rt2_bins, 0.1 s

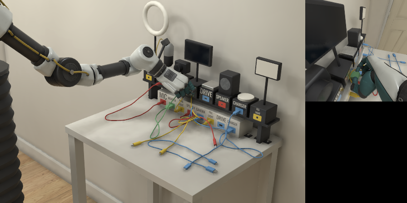R 612 -525 104, 57 -10 -82, -15 -99 2, 8, tips 17 31 107, 18 62 109, 6 45 62, -10 43 56, -22 42 51. Base. Camera -817 -1371 809, 75 52 -41, 58 -82 1

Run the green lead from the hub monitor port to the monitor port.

0 128 128 128 128 128 128 255 128 128 128 128 128 128 128 128 128 128 128 128 128 128 128 128 128 128
